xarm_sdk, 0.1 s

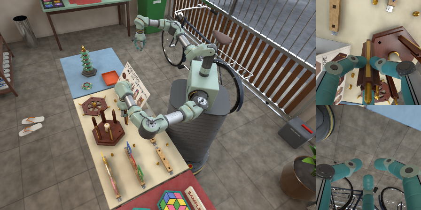R 531 -430 306, 0 0 -100, 44 -90 0, 24, tips 0 -20 147, 17 10 147, -17 10 147. L 488 258 252, -1 0 -100, 18 98 0, 8, tips 0 11 145, 9 -6 146, -12 -7 146. Base. Camera 241 993 1241, 4 -65 -76, -99 -14 7
right.set_servo_cartesian([531.1, -430.3, 305.7, 179.9, 0.3, 25.9])
right.set_gripper_position(143)
right.move_thumb(0.0, -20.3, 146.8)
right.move_index(17.2, 9.7, 146.6)
right.move_middle(-17.2, 9.7, 146.7)
left.set_servo_cartesian([488.3, 258.1, 251.5, -179.8, -0.3, 169.8])
left.set_gripper_position(46)
left.move_thumb(0.0, 10.6, 145.2)
left.move_index(9.3, -5.6, 145.5)
left.move_middle(-12.2, -7.0, 145.6)
base.move(0.0, 0.0, 0.0)

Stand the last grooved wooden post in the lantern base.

right.set_servo_cartesian([531.1, -430.3, 305.6, 180.0, 0.3, 25.9])
right.set_gripper_position(145)
right.move_thumb(0.0, -20.5, 146.9)
right.move_index(17.4, 9.7, 146.8)
right.move_middle(-17.3, 10.1, 146.9)
left.set_servo_cartesian([522.3, 266.1, 237.2, -179.7, 0.2, 189.3])
left.set_gripper_position(121)
left.move_thumb(0.0, -11.8, 130.3)
left.move_index(-19.5, 10.1, 121.6)
left.move_middle(18.2, 10.9, 121.0)
